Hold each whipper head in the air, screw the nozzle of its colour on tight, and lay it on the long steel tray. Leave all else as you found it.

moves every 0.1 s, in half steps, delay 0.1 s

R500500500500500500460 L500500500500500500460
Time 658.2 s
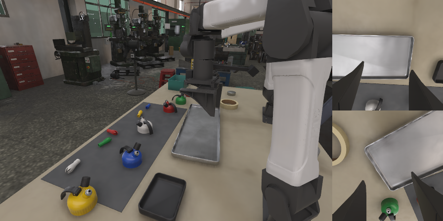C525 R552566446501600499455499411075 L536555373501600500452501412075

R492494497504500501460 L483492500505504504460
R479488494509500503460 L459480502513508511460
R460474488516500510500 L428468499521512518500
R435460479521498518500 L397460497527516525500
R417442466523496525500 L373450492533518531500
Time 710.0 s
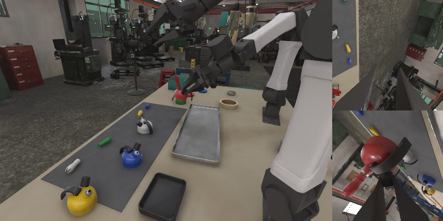C525 R515558422420559505548569446017 L487500382426551544453414521036

R655576613486594457500
R624578592493580468500
R593584567498562476500
R555578543500540487500
R521570525499522496500
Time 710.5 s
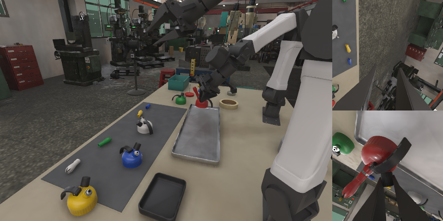C525 R536572437445578529534553422017 L487500382426551543453414521036

R509562512499510497500
R505550504497504497500
R506534502497502497500
R512526502498500493500
R518526502
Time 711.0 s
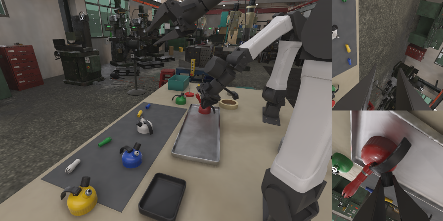C525 R539580439449580532532552421017 L487500382426551544453414520036

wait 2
R508512501499500496516
R501496498500500500500
R499482496499500502500
R503468492501502503500
R514452490
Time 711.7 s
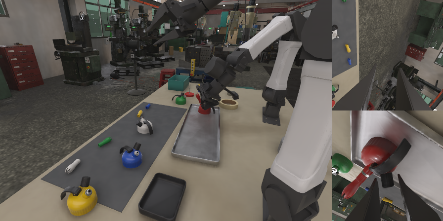C525 R539580438449580531533552421033 L488500382426551544453414520036

R523436489497506501500
R525422496490510503500
R525416513482516502500
R516422544473526505500
R506432577462538505500
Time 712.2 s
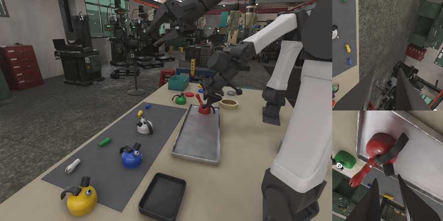C525 R542573438450581531531550419033 L488500382426551544453414520036

R492448612456552510500
R475466629450562514500
R448484621448570526500
R420504603447574534500
R401534575449574535500
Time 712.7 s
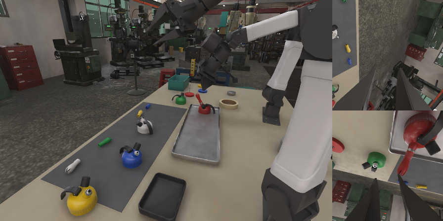C525 R541563458453583530500534406033 L488500382426551544453414520036

R392552552455568535500
R406550532467552526500
R427538518477534517500
R449518511
R465502509492512510500
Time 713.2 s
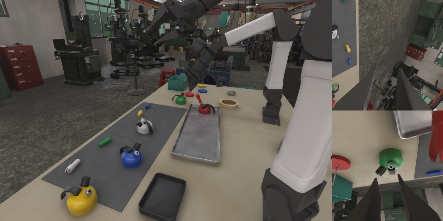C525 R529572469455584529463512408033 L488500382426551544453414520036

hold
hold
R473502509497504508500
R466512513
R456526516497504508500
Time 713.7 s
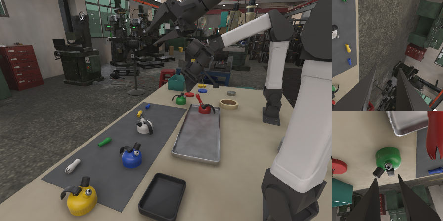C525 R527573470454584528460509409033 L488500382426551544453414520036

R452540517495504507500
R461552514495504502500
R474556508496504501500
R483544505496504499500
R490532503
